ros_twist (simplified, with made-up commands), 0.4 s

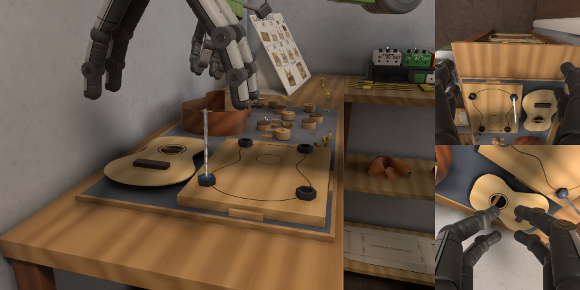R 553 66 187, 22 15 -96, -55 83 0, 17, tips 18 -16 147, 18 16 146, -18 16 146, -18 -17 147. L 476 395 221, 0 0 -100, 100 1 0, 126, tips 18 74 147, 18 -74 147, -18 -74 147, -18 74 147. Base. Camera 324 726 293, 28 -90 -34, -95 -30 0

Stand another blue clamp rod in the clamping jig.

right_twist: {linear: {x: 0.051, y: -0.234, z: -0.007}, angular: {x: 0.01, y: 0.00, z: -0.30}}
right_gripper: {position: 0.017}
right_thumb: {thumb_x: 0.000, thumb_y: 0.000, thumb_z: 0.000}
right_index: {index_x: 0.000, index_y: 0.000, index_z: 0.000}
right_middle: {middle_x: 0.000, middle_y: 0.000, middle_z: 0.000}
right_ring: {ring_x: 0.000, ring_y: 0.000, ring_z: 0.000}
left_twist: {linear: {x: 0.000, y: 0.001, z: 0.000}, angular: {x: 0.00, y: 0.00, z: 0.00}}
left_gripper: {position: 0.126}
left_thumb: {thumb_x: 0.000, thumb_y: 0.000, thumb_z: 0.000}
left_index: {index_x: 0.000, index_y: 0.000, index_z: 0.000}
left_middle: {middle_x: 0.000, middle_y: 0.000, middle_z: 0.000}
left_ring: {ring_x: 0.000, ring_y: 0.000, ring_z: 0.000}
cmd_vel: {linear: {x: 0.000, y: 0.000}, angular: {z: 0.000}}
